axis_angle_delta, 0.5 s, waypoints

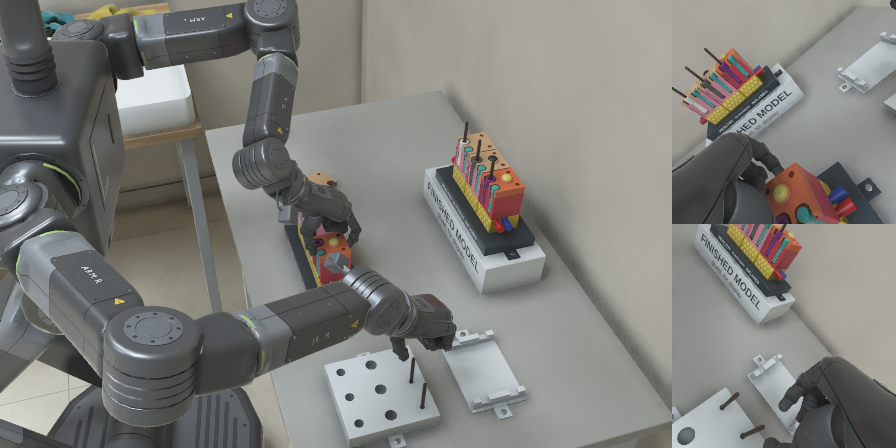R 545 -263 124, 1 1 -100, 85 53 1, 17, tips 15 25 124, 15 69 126, 6 44 74, -10 40 66, -21 39 59. L 431 -28 118, 1 0 -100, -98 -19 -1, 31, tips 15 -16 124, 15 -80 123, 6 -45 63, -10 -43 56, -22 -42 51. Base. Camera 381 -965 1037, 5 73 -68, 100 -7 -1

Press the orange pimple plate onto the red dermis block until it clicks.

right position: 0.2 0.0 0.0; rotation: 0.23 0.97 -0.03 0.1; gripper: 1.7; thumb: 0.0 0.0 0.0; index: 0.0 0.0 0.0; middle: 0.0 0.0 0.0; ring: 0.0 0.0 0.0; little: 0.0 0.0 0.0
left position: 0.3 0.1 0.4; rotation: 0.83 0.47 -0.30 0.2; gripper: 1.8; thumb: 0.1 -1.3 -0.3; index: 0.2 1.4 -0.2; middle: 0.0 0.0 0.0; ring: 0.0 0.1 0.0; little: 0.0 0.0 0.0
base: 0.0 0.0 0.0
